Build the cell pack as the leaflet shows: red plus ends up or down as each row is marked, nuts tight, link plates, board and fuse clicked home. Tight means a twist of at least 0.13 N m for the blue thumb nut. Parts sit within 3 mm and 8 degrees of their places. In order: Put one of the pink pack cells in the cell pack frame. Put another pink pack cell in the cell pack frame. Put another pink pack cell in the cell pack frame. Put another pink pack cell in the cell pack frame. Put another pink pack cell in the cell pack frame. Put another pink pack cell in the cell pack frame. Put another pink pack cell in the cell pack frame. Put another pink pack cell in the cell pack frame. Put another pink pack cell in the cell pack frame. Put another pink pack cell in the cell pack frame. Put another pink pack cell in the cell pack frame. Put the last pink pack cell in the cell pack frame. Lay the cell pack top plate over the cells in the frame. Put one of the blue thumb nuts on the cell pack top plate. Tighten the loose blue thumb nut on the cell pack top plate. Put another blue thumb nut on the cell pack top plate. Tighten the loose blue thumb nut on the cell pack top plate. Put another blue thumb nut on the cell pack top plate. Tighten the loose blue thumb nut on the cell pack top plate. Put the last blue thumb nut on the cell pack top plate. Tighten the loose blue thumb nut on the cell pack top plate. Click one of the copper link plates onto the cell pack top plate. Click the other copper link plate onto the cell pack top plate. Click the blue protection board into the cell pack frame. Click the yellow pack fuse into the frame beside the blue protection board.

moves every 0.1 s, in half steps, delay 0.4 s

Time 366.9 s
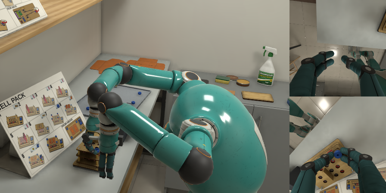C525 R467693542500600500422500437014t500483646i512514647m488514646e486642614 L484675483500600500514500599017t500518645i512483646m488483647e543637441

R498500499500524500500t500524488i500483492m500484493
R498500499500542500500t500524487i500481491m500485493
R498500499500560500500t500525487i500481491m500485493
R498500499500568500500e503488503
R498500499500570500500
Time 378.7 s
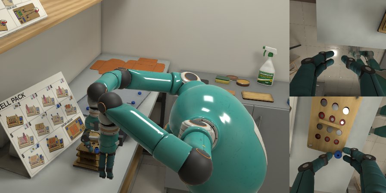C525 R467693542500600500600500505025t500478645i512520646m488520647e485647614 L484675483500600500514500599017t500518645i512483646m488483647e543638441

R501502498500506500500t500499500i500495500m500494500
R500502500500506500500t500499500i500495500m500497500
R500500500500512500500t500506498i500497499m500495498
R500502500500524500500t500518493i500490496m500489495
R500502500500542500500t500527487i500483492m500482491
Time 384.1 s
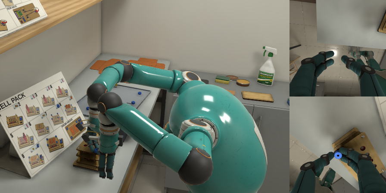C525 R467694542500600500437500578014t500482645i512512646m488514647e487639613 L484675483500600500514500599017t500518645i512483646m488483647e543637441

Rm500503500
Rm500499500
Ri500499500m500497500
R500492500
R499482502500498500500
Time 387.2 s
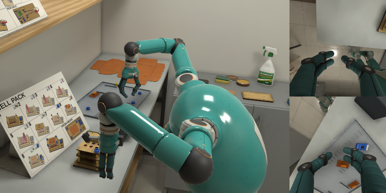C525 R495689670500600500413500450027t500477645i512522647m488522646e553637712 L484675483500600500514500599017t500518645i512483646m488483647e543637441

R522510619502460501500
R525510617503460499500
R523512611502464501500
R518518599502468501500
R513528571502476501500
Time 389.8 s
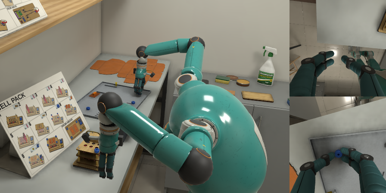C525 R509712728500600500462500408014t500484644i512515646m488516645e578633709 L484675483500600500514500599017t500518645i512483646m488483647e543637441

Rt500495502m500501501
Ri500503502
Rt500501501i500498501m500497500
R500500500t500503501i500496500m500495500
R500496500t500504500i500495500
Rt500505500i500494500m500495500
R500498500t500501500i500495500m500499500
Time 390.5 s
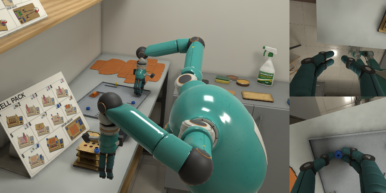C525 R509712728500600500462500408019t500482645i512519646m488518646e578633709 L484675482500600500514500599017t500518645i512483646m488483647e543637441

Rt500501500i500499500
Rt500505498i500498499m500497499
Rt500509497i500496498m500494498
Rt500507497m500495498
Rt500507497i500495498m500494498
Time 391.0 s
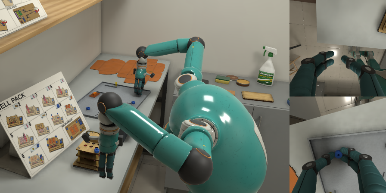C525 R509712728500600500462500408013t500484646i512514647m488514647e578633709 L484675483500600500514500599017t500518645i512483646m488483647e543637441

hold
R500498500
R500490500
R499480496500498500500
R493468477500486500500
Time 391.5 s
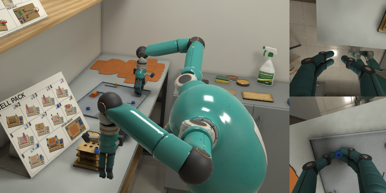C525 R509712728500600500462500408011t500486645i512514647m488514647e578633709 L484675483500600500514500599017t500518645i512483646m488483647e543637441

R486462453500472500500
R476464425503456499500
R467470401503442499500
R462474389500436500500e469514511
R464476385500434500500i500494498m500494498e458518514
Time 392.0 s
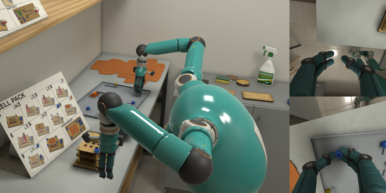C525 R508708725500600500466500406011t500486645i512514647m488514647e579633708 L484675483500600500514500599017t500518645i512483646m488483647e543637441

R463474387500434500500t500507497m500493497
R463474387500434500500t500508497i500493497
R464476385498434499500m500492497
R462476385498432499500m500493498
R461476386500432500500t500509497
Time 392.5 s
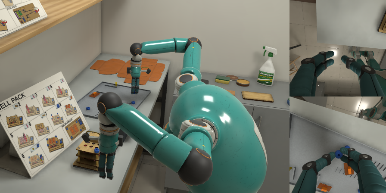C525 R499699699500600501518501402011t500486645i512514647m488514647e573635710 L484675483500600500514500599017t500518645i512483646m488483647e543638441

R464476385500434500500
R463474387500434500500e383506471
R463474387500434500500
R461478386500434500500
R462484385500434500500
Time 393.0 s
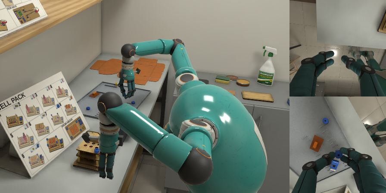C525 R489692668500600501573500432010t500486645i512513646m488513647e549639711 L484675483500600500514500599017t500518645i512483646m488483647e543637441

R462490385500434500500e394504426
R462494385500434500500e403500416
R462498383500434500500
R462498385499434502500
R462498385499434502500
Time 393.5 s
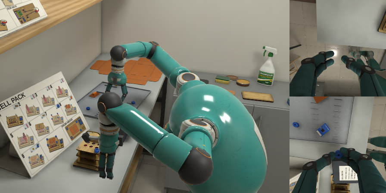C525 R478686637500600501599500488010t500486646i512513646m488513647e517641699 L484675483500600500514500599017t500518645i512483646m488483647e543637441

R462500385499434502500e442504395
R462500385499434502500e453498392
R464502390499438502500
R470508410499448502500
R478512438500462500500
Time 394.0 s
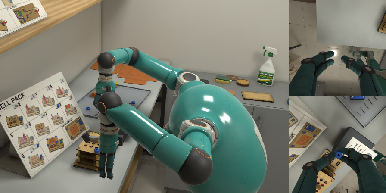C525 R467686605500600501587499549010t500486646i512513646m488513647e493643673 L484675483500600500514500599017t500518645i512483646m488483647e543638441

R487512468499480502500
R495510490
hold
R500504500
R500502500
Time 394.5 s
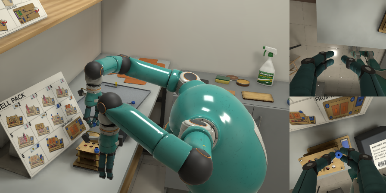C525 R459687579501600501552499586010t500486646i512513646m488513647e484644647 L484675482500600500514500599017t500518645i512483646m488483647e543637441

hold
hold
R500504500
R500508500
R500512500
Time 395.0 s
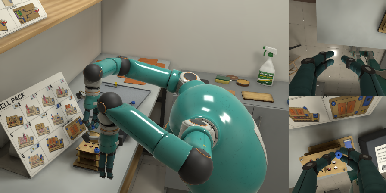C525 R458689578499600500549500587010t500486646i512513646m488513647e483645646 L484675483500600500514500599017t500518645i512483646m488483647e543637441

R502514501
R502514501
R500512500
R498508499
R500506500
hold
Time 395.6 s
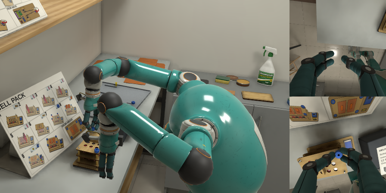C525 R458691578499600500549500587010t500486646i512513646m488513647e483646647 L484675483500600500514500599017t500518645i512483646m488483647e543637441

hold
hold
R500502500500516500500t500512495i500493498m500492497
R499502502499538497500i500492498m500491497
R499502502499570497500e503492505
R499504502498600499500t500513495
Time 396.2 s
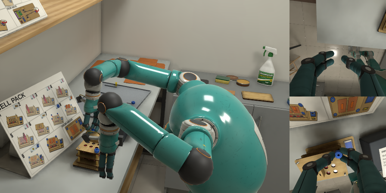C525 R458693578499600500550500587010t500486646i512513646m488513646e483647647 L484675483500600500514500599017t500518645i512483646m488483647e543637441

R499502502498614499500
R501502504498616499500e503490505
R501504504499616497500
R501504503499616497500e503488503
R501502503500616500500
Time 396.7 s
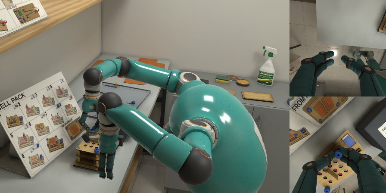C525 R458693578500600500590501544009t500486646i512513646m488512646e483646647 L484675483500600500514500599017t500518645i512483646m488483647e543637441

R503502503500616500500
R503504503498616499500e503490505
R503504503498616499500
R504502501499614497500e502486501
R504502501499614497500
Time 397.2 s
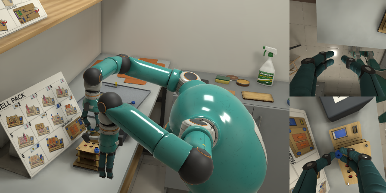C525 R458693579500600500581501441009t500486646i512512646m488512646e484643648 L484675483500600500514500599017t500518645i512483646m488483647e543637441

R504504499498616499500e506482502
R504504499498616499500
R504504499498614499500
R503504499499614497500e504486499
R503504499499616497500
